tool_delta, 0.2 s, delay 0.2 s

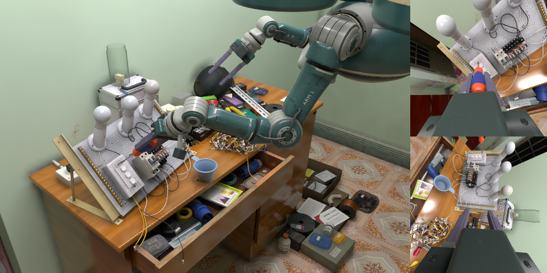R 41 477 1197, -70 69 -15, -69 -63 35, 42. L -168 565 892, -64 67 37, 74 42 52, 25. Camera 909, 0 51 86, 100 0 0

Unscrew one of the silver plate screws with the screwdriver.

R500500500 L500501500502499612475
